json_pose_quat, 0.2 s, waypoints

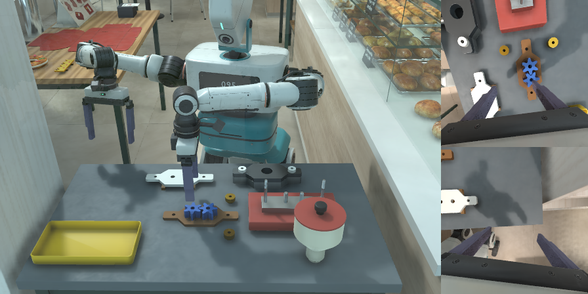R 343 -340 94, 14 1 -99, 8 -100 0, 128. L 485 -7 71, 0 0 -100, 96 26 0, 98. Base. Camera 1384 386 788, -81 -27 -52, -31 95 -3
{"right": {"position": [0.343, -0.340, 0.094], "rotation": [0.002, -0.997, -0.039, -0.069], "gripper": 0.128}, "left": {"position": [0.485, -0.007, 0.071], "rotation": [0.000, 0.607, 0.795, 0.002], "gripper": 0.098}, "base": [0.000, 0.000, 0.000]}

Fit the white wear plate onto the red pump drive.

{"right": {"rotation": [0.003, -0.997, -0.043, -0.068]}, "left": {"position": [0.445, -0.042, 0.081], "rotation": [0.000, 0.604, 0.797, 0.000]}}
